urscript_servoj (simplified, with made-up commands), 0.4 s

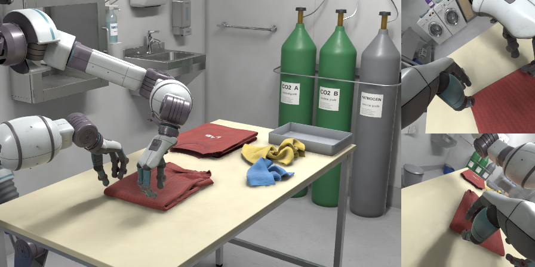R joints 85 36 -81 114 83 -49 -24, 534 105 79, -1 15 -99, -7 99 15, 32, tips 21 32 153, 30 84 155, 6 84 154. L joints 84 41 -66 93 87 -73 -42, 712 117 79, -1 15 -99, -5 99 15, 32, tips 21 -32 153, 30 -84 155, 6 -84 154. Torso joints 471. Base. Camera 1805 -1142 764, -56 77 -29, 81 59 0
right: servoj([1.4872, 0.6228, -1.4128, 1.9834, 1.4418, -0.8476, -0.4274])
right: rq_move(186)
right: set_thumb([0.021, 0.032, 0.153])
right: set_index([0.030, 0.084, 0.155])
right: set_middle([0.006, 0.084, 0.154])
left: servoj([1.4740, 0.7097, -1.1603, 1.6222, 1.5174, -1.2711, -0.7351])
left: rq_move(186)
left: set_thumb([0.021, -0.032, 0.153])
left: set_index([0.030, -0.084, 0.155])
left: set_middle([0.006, -0.084, 0.154])
set_torso([0.471])
set_base([0.000, 0.000, 0.0000])

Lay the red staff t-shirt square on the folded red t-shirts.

right: servoj([1.4516, 0.6117, -1.4275, 1.9638, 1.4011, -0.8227, -0.4292])
right: set_thumb([0.021, 0.031, 0.153])
right: set_middle([0.006, 0.085, 0.154])
left: servoj([1.4391, 0.7146, -1.1656, 1.6131, 1.4967, -1.2422, -0.7587])
left: set_thumb([0.021, -0.031, 0.153])
left: set_index([0.029, -0.084, 0.155])
left: set_middle([0.006, -0.085, 0.154])
set_base([0.000, 0.000, -0.0002])
